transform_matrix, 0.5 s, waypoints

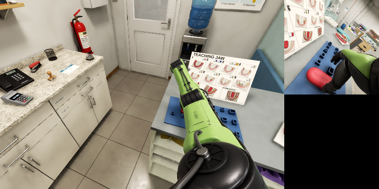R 358 -674 107, -4 6 -100, -88 -47 1, 80, tips 15 -1 124, 24 95 125, 6 95 125, -10 40 66. Base. Head -42 42. Camera 112 -56 663, 55 -50 -67, -67 -74 0
matrix: 0.469 -0.882 -0.041 0.358 -0.880 -0.471 0.055 -0.674 -0.068 0.010 -0.998 0.107; gripper: 0.080; thumb: 0.015 -0.001 0.124; index: 0.024 0.095 0.125; middle: 0.006 0.095 0.125; ring: -0.010 0.040 0.066
base: 0.000 0.000 0.000
head: -0.732 0.732

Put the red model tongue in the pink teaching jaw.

matrix: 0.469 -0.883 0.005 0.357 -0.883 -0.469 -0.013 -0.675 0.014 0.001 -1.000 0.023; thumb: 0.015 0.000 0.124; index: 0.024 0.094 0.125; ring: -0.010 0.040 0.065
